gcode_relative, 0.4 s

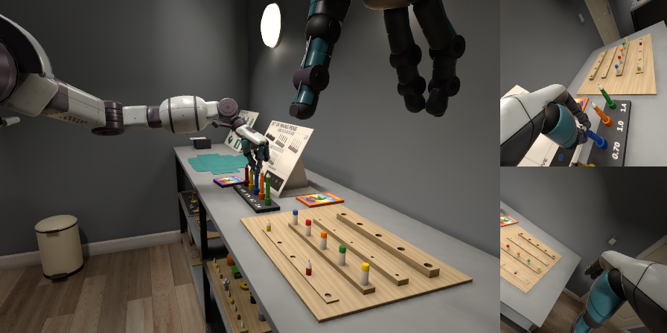R 546 -408 406, 0 0 -100, 100 0 0, 119, tips 21 -14 152, 30 130 154, 6 130 155. L 783 437 125, 8 -4 -100, -65 75 -8, 0, tips 14 -46 153, 32 -67 156, 9 -56 87. Base. Camera 323 -657 415, 36 90 -23, 93 -37 -2

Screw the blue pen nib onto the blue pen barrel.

T2 G91 G1 X-0.1 Y-0.1 Z-0.4
T2 M100 (thumb) -10.0 10.2 2.8
T2 M100 (index) 6.7 -10.6 3.1
